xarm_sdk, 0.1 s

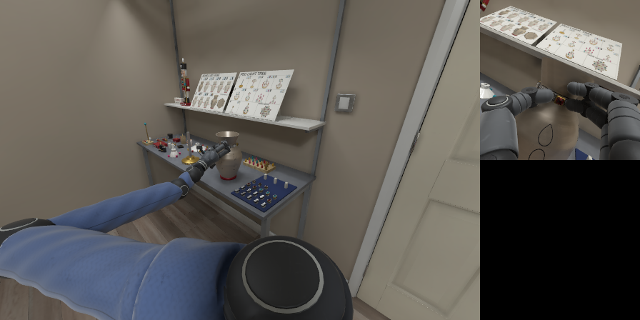R 473 -984 972, -15 -95 27, -89 25 37, 21, tips 0 -23 159, 15 21 160, -15 20 160. Base. Head -72 22. Camera 84 -93 1284, 28 -88 -38, -95 -31 0
arm.set_servo_cartesian([472.9, -983.7, 971.7, 54.6, -62.7, 23.3])
arm.set_gripper_position(116)
arm.move_thumb(0.0, -22.7, 158.7)
arm.move_index(15.2, 20.6, 160.1)
arm.move_middle(-15.2, 20.4, 160.0)
base.move(0.0, 0.0, 0.0)
head.move(-72.2, 22.3)

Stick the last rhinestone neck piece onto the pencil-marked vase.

arm.set_servo_cartesian([474.2, -982.5, 969.7, 54.4, -62.4, 22.5])
arm.set_gripper_position(121)
arm.move_thumb(0.0, -22.4, 158.7)
arm.move_index(15.2, 20.8, 160.3)
arm.move_middle(-15.2, 21.5, 160.0)
head.move(-72.1, 22.4)
